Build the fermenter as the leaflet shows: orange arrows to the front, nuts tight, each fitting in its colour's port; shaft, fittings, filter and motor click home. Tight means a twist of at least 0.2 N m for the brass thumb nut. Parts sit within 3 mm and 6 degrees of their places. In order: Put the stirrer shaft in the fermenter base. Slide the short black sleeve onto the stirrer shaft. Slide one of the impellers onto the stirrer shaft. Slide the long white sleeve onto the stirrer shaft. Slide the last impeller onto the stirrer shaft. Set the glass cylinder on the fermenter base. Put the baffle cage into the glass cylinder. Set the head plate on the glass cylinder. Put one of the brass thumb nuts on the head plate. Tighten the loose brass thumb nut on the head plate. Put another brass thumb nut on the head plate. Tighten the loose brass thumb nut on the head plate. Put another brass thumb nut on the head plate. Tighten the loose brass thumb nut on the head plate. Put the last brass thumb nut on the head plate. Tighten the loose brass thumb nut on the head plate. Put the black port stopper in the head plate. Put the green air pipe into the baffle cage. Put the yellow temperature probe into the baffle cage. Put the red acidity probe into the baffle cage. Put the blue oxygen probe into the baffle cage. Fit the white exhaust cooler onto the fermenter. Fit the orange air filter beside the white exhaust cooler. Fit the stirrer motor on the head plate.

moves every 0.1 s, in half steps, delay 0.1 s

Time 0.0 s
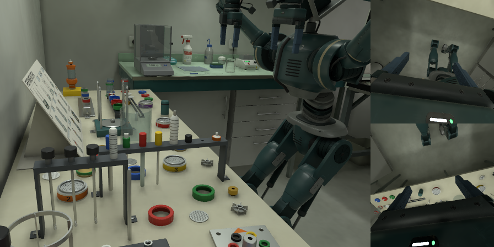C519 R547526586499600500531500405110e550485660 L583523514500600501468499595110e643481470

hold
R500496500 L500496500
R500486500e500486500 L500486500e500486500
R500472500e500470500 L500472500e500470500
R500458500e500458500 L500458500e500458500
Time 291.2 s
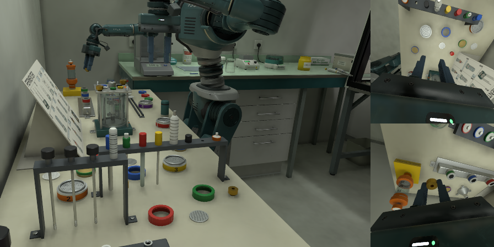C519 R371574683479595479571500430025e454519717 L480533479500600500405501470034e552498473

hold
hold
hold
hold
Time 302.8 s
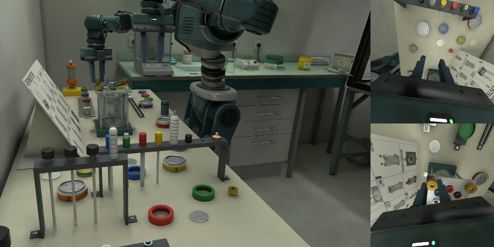C519 R417564557500600499588500547026e427511631 L479533479500600500404500471034e550498473

R497500501502544501500
hold
hold
hold
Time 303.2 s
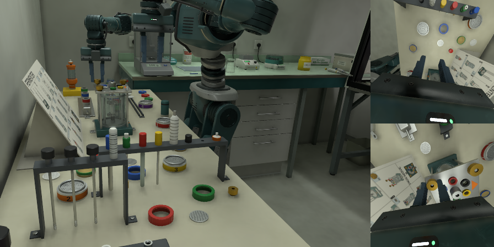C519 R417564557500600500598500519026e428512631 L479533479500600500404500471034e550498473

R497500501500498500510
R497500501500498500508
hold
hold
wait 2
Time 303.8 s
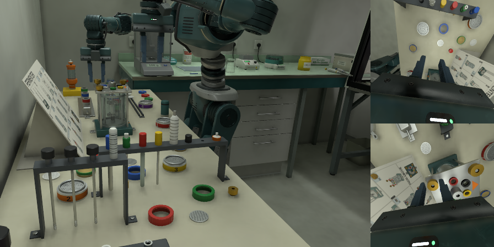C519 R416564557500600500598500520034e427512631 L479533479500600500404500471034e550498473

R501498498500476500500
R500498500500434500500
R500500500500404500500
R500500500500394500500
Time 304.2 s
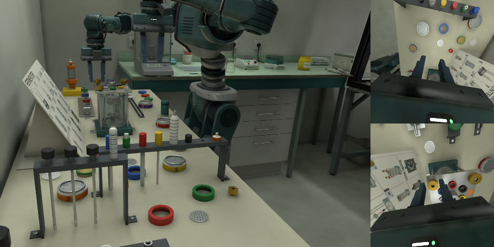C519 R417564557500600500582500557034e427511631 L479533479500600500404500471034e550498473

R500500500500392500500
R500500500498392499500
R500500500498392499500
R500500500500392500500
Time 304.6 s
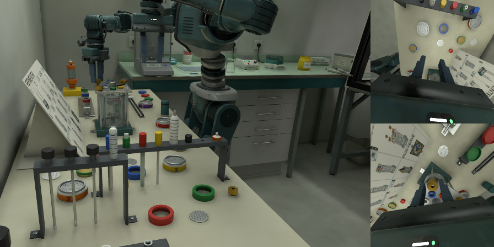C519 R417564557500600500518500598034e427510631 L479533479500600500404500471034e550498473

R500500500500392500500
R500500500500392500500
R500500500498394499500
R500500500498394499500
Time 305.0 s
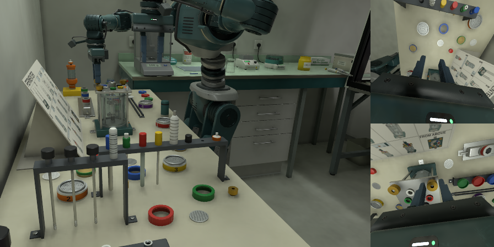C519 R417564557500600500444500583034e427509631 L479533479500600500404500471034e550498473

R500500500500392500500
R500500500500392500500
R500500500498392499500
R500500500498392499500
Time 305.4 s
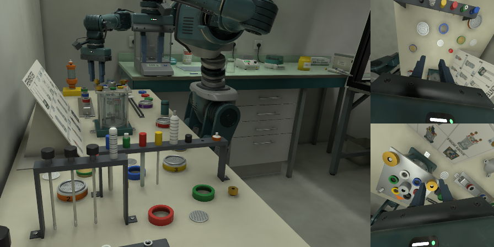C519 R417564557501600500402500519034e427508631 L479533479500600500404500471034e550498473

R500500500498392499500
R500500500500392500500
R500500500499392502500
R500500500498392499500
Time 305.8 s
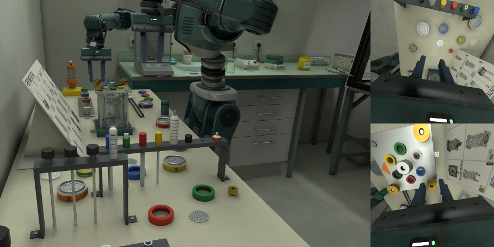C519 R417564557500600500418500443034e427507631 L479533479500600500404500471034e550498473

R500500500498392499500
R500500500500392500500
R502500501500392500500
R502500501500392500500
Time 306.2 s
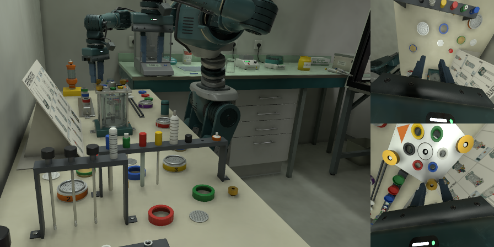C519 R417564557500600500482500402034e427506631 L479533479500600500404500471034e550498473

R500500500500392500500
R498500499498392499500
R500500500498394499500
R500500500500394500500
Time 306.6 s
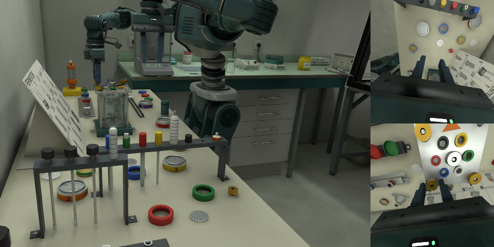C519 R417564557501600500556499417034e427506631 L479533479500600500404500471034e550498473

R500500500500416500500
R500500500500456500500
R500500500
hold
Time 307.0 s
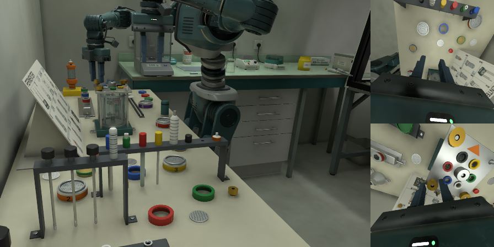C519 R417564557500600500584500445034e427506631 L479533479500600500404500471034e550498473

hold
R500500500500500500466
hold
hold
hold
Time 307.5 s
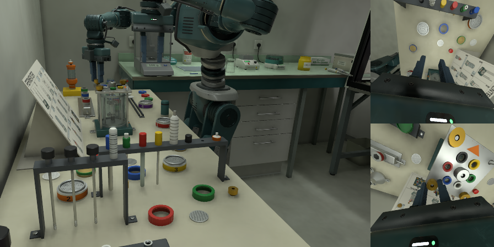C519 R417564557500600500584500445026e427506631 L479533479500600500404500471034e550498473

R500500500500524500500
R500500500500566500500
R500500500500596500500
R500500500500606500500
